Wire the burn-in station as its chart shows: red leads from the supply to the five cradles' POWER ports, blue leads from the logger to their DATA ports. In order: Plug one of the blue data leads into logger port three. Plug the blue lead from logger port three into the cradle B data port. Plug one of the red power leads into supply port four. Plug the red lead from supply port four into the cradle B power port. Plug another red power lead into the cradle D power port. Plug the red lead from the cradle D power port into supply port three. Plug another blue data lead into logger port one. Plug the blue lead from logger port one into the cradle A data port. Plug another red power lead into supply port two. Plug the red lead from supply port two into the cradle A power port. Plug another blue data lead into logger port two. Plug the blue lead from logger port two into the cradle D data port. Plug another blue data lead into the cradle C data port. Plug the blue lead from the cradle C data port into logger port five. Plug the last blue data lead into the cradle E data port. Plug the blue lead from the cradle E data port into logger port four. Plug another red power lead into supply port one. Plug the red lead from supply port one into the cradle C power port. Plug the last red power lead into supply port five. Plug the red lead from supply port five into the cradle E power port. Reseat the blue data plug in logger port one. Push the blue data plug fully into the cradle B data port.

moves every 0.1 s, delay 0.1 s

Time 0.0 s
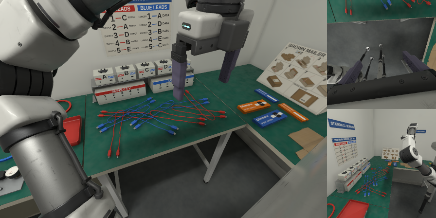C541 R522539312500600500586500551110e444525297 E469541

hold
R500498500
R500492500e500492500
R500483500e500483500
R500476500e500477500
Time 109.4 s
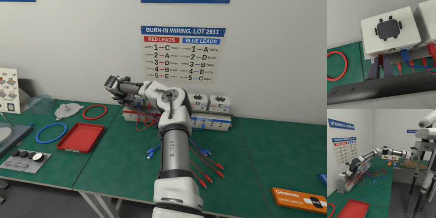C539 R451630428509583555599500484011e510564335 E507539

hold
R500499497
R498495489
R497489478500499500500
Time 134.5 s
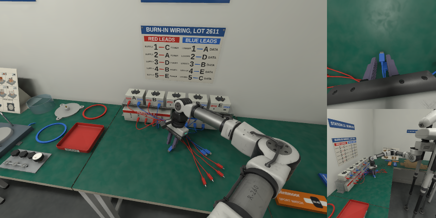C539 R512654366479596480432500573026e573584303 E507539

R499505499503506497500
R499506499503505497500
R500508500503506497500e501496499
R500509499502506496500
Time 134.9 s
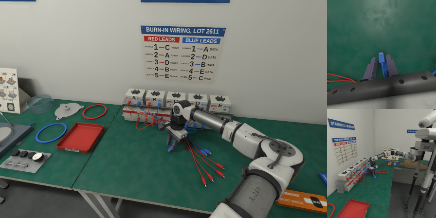C539 R511656366482597486438499578026e574584302 E507539

R500511499502504497500
R500511500
R500508500
hold
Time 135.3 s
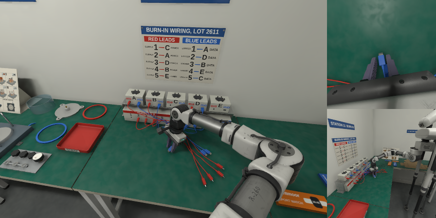C539 R511661366484598489441500581026e574584302 E507539

hold
hold
R500500500500500500474
hold
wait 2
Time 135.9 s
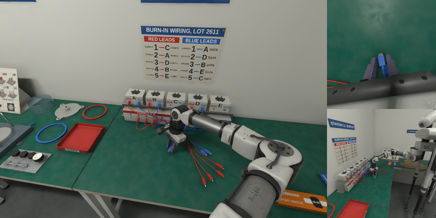C539 R511661366484598489441500581023e574585302 E507539

hold
hold
R500493500
R500482499
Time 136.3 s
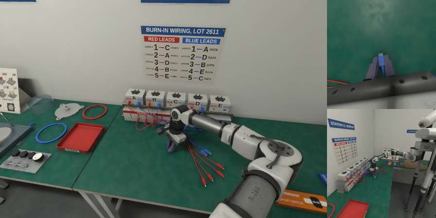C539 R511661366484598489441500581016e574585302 E507539

R501468499499503501500e504483496
R502455500499507502500
R503452504498516504500
R504459510496527507500e506486491
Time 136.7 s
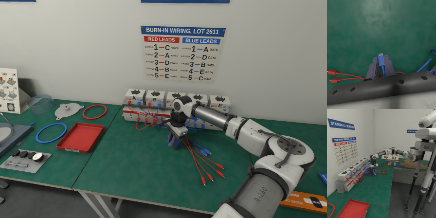C539 R512646366482598490448499585016e576579300 E507539

R506470514496534509500e508491488
R506478517497537510500e510497485
R507484518499537511500e511500483
R507487518501537511500
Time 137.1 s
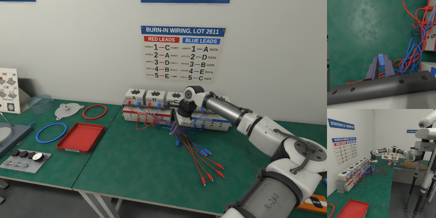C539 R514635371468595497488500599016e579575295 E507539

R507489518502537510500
R506490518503537510500e511498480
R507491518504537509500
R508490518506537509500
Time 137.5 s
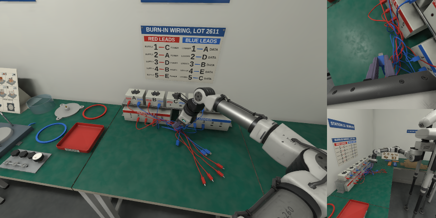C539 R517630379458588523547499588016e584575287 E507539

R507490518507537508500e506485484
R507491518508537507500e502475489
R507492519508536506500e498480498
R508492519508536505500e499502503
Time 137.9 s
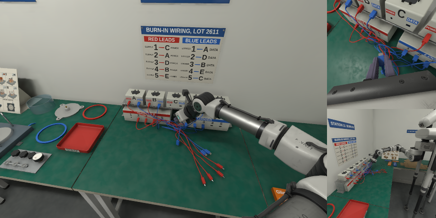C539 R520626387470580552586499552016e586568281 E507539

R508493522509536503500e497516512
R509495526510537502500e491517523
R510500531509533501500
R510510537507524500500
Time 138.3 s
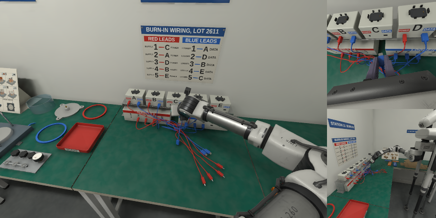C539 R523623395494572569600499509016e584571286 E507539

R508516538504514499500
R506516530502507499500e485512523
R504511518500502500500
R502505507
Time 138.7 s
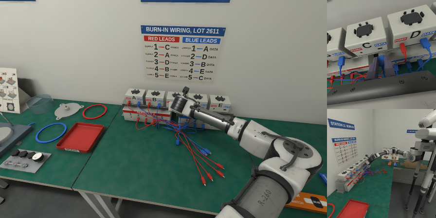C539 R526629411513567574599499484016e577578298 E507539

hold
R500500500
hold
R500501502
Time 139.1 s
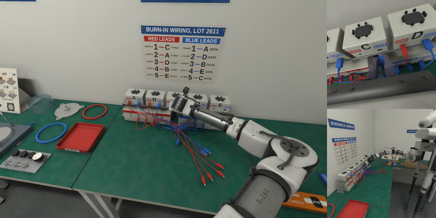C539 R527629412512567573599499485016e576579299 E507539

R501501506500500499500
R501501510
R501501511
R501501511
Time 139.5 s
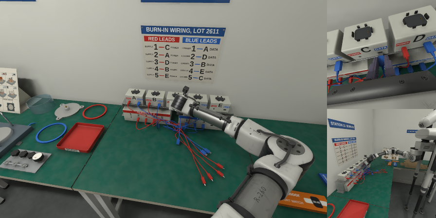C539 R527630414512567573599498485016e575579301 E507539

R502501512
R502502512
R502502509
hold
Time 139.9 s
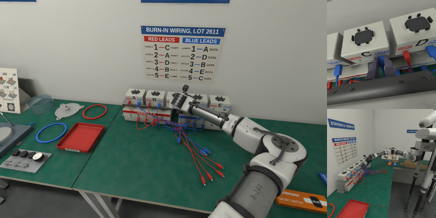C539 R527630417512568573599498485016e574580303 E507539

hold
R501501503e500497500
R500501499
hold
R500501499
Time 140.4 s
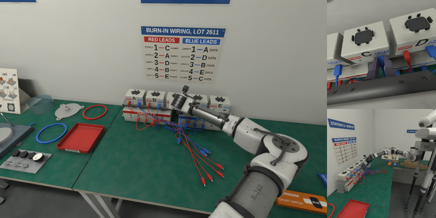C539 R527630417513567573599498485016e574579302 E507539

hold
hold
R500501499499500500510
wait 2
R500500499
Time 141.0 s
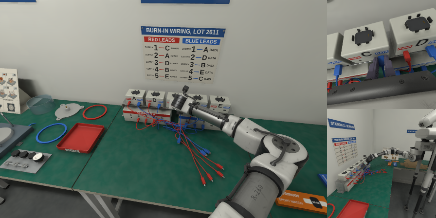C539 R527631417513567573599498485021e574580302 E507539

R499497494
R498492484
R497486472499498500500e513488482
R495482460497494500500e518482473
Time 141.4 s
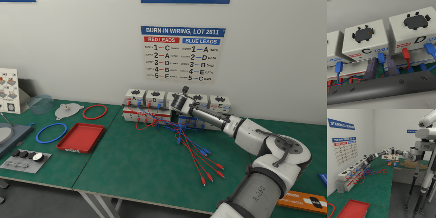C539 R527629413512567573599498485026e575579301 E507539

R494486458493485500500e519478468
R494493463487475500500e516478470
R495499471484468499500e510481478
R496502478483465497500
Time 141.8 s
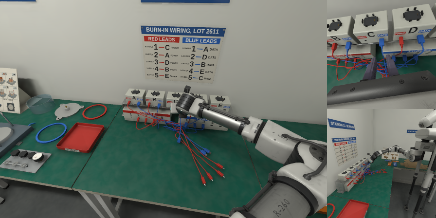C539 R525623399502572569600497500026e582570289 E507539

R497504482483465495500
R496505484484465493500
R496506485486465491500
R498507486487465489500e488501521
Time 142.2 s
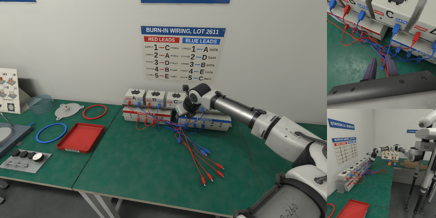C539 R523625389477589540585498553026e583568288 E507539

R498507487488465487500e485495523
R498507487490465486500e484492522
R499507487492465485500e484491520
R499508487494465484500e485490517
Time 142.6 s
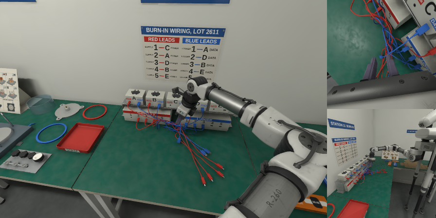C539 R522628383480597512548499588026e577567297 E507539

R499509488497466483500
R499509489499466482500
R500510489501466482500e490490509
R499512490503466482500e493487504
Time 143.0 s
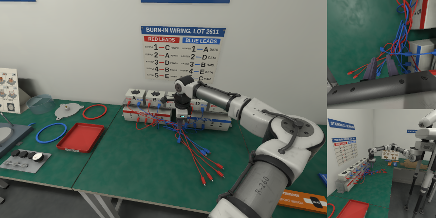C539 R522631379498600501505499600026e572563303 E507539

R500513490505466483500e496487500
R499515491507466484500e499489497
R500517493509466485500
R499520494511467486500
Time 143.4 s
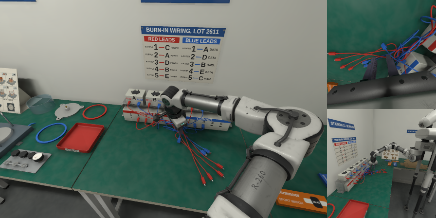C539 R522637374523596514450499587026e570558303 E507539

R500524496513468487500
R500529498514469489500
R499529500513474492500
R500525502510481495500
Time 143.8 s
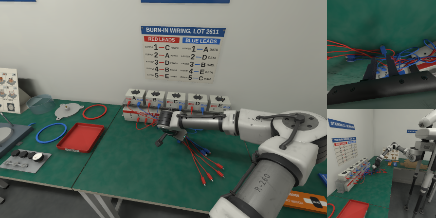C539 R522645372528588539419500559026e573559300 E507539

R500517502507488497500
R500508501
hold
hold
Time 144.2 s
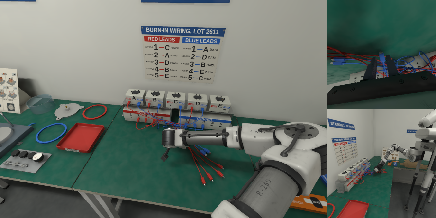C539 R521654372522580556407500536026e576564298 E507539

hold
R503504507498501501500
R506509514497502501500e494501508
R507511516497502501500e496503507
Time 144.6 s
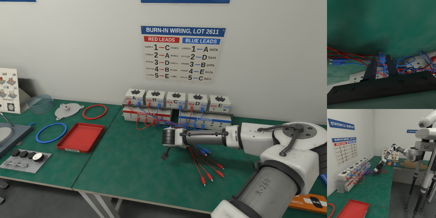C539 R522656375522581555407500537026e576565298 E507539

R506509514e496505506
R503505508
hold
hold
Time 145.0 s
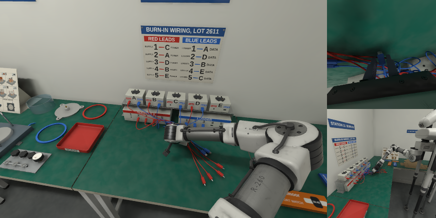C539 R524658379522582553408500539026e574566301 E507539

hold
R500500500500500500474
hold
hold
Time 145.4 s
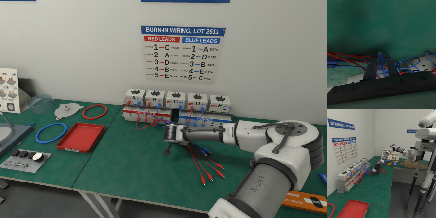C539 R524658379522582553408500539025e574566301 E507539

hold
hold
R500490498495502502500
R500478495489506505500
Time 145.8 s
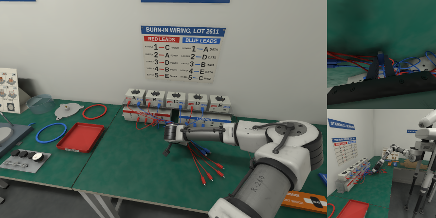C539 R524658379522582553408500539016e574566301 E507539

R501466493484514509500
R501461491480522512500
R500464492480528514500
R500471494482531516500
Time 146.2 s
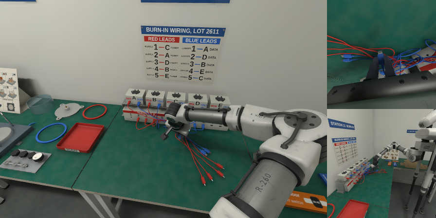C539 R525646376520593531417499556016e572557300 E507539

R502477495485534516500e500501501
R504480496488535517500e504501496
R504483497491536517500
R505486498494536517500
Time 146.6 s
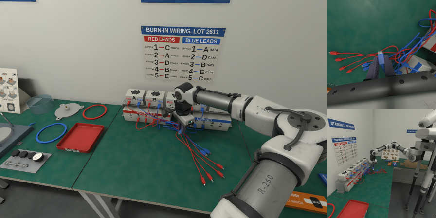C539 R526635374501600501459499591016e572557300 E507539

R507488498496536516500e514506483
R509489498498537515500e516503477
R509491499501538514500e517501473
R510493499502538512500e517500470
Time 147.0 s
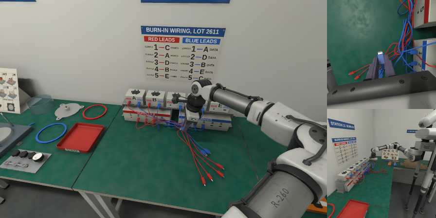C539 R528630373479598503512500599016e578560292 E507539

R512495500504538511500e515497469
R514497501505539509500e513493468
R517498501505539508500e510488468
R519500501506539507500e505482472
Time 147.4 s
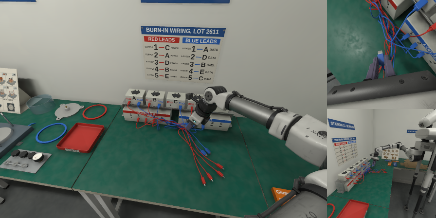C539 R533628374472593524563499578016e585559279 E507539

R525501502506539505500e505487474
R532502503507539504500e505493476
R543504505507536503500e508507478
R552505506506532502500e507511483
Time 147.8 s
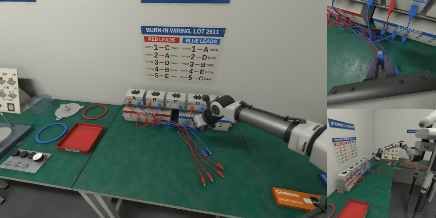C539 R545629375485588546595500532016e587553268 E507539

R553505507504524501500e506509486
R550506507502517500500e503506493
R548507508502513500500e502506497
R546508509502512500500
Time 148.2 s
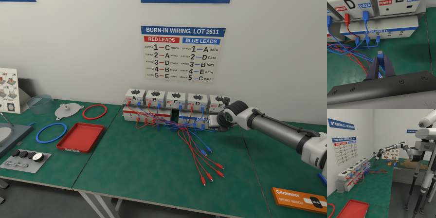C539 R567631378500585553600500500016e590557263 E507539

R542510515502510500500
R536514522501509499500
R525520528500506499500e497516526
R514525530e495518530
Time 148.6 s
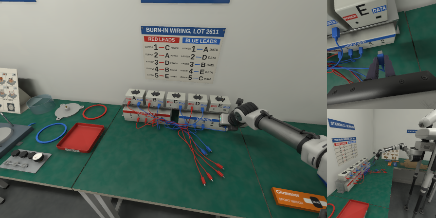C539 R583636385507584554599500486016e590563265 E507539

R506531523e496521523
R502535513501500500500e497521517
R500534505e499519508
R500527502
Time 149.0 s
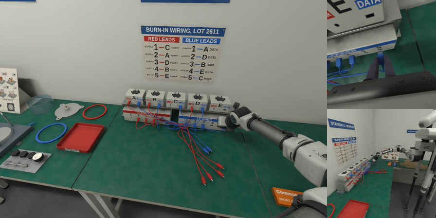C539 R586649393508584554599500485016e589571275 E507539

R499516501
hold
hold
hold
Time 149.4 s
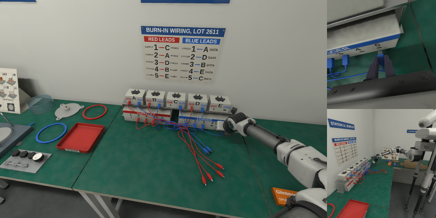C539 R586656393508583554599500485016e588576277 E507539

hold
hold
hold
hold
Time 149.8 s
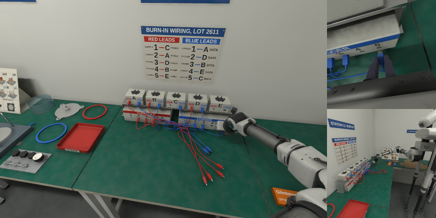C539 R586655393508584554599500485016e589576277 E507539

hold
hold
hold
hold
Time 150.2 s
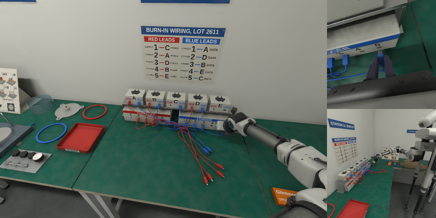C539 R586655393508584554599500485016e589576277 E507539

hold
R501501504499501500500
R502502508498502500500
R501502511
